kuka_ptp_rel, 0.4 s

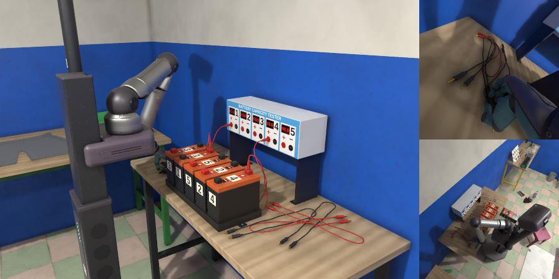R joints -35 72 21 122 51 -61 1, 315 243 824, 1 7 -100, 99 -14 0, 7, tips 18 31 106, 18 63 108, 7 44 74, -10 40 66, -21 39 59. Torso joints 829. Base. Camera -305 -1214 1502, 49 81 -32, 85 -52 -2

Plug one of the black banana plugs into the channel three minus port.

PTP_REL {A1 0.94, A2 -7.11, A3 1.80, A4 4.36, A5 3.60, A6 1.44, A7 -2.43}
GRIP(7.5)
